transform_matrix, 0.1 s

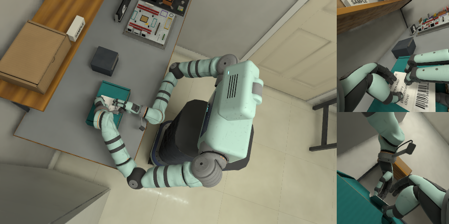R 514 43 918, 86 3 -52, 52 -5 85, 34, tips 12 14 103, 18 60 105, 3 61 105. L 573 53 905, -9 -25 -96, -81 58 -7, 29, tips 11 -19 104, 18 -60 105, 3 -60 105. Base. Camera 354 352 1961, -8 -33 -94, -94 -28 19
right matrix: 0.003 0.517 0.856 0.514 0.999 -0.048 0.026 0.043 0.055 0.855 -0.516 0.918; gripper: 0.034; thumb: 0.012 0.014 0.103; index: 0.018 0.060 0.105; middle: 0.003 0.061 0.105
left matrix: -0.581 -0.808 -0.091 0.573 -0.772 0.584 -0.250 0.053 0.255 -0.075 -0.964 0.905; gripper: 0.029; thumb: 0.011 -0.019 0.104; index: 0.018 -0.060 0.105; middle: 0.003 -0.060 0.105
base: 0.000 0.000 0.000

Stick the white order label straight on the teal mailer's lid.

right matrix: 0.002 0.520 0.854 0.513 0.999 -0.047 0.026 0.043 0.054 0.853 -0.519 0.920; gripper: 0.042; thumb: 0.014 0.006 0.104
left matrix: -0.580 -0.808 -0.101 0.572 -0.772 0.585 -0.248 0.054 0.260 -0.066 -0.963 0.896; thumb: 0.009 -0.019 0.104; index: 0.018 -0.061 0.106; middle: 0.003 -0.062 0.107
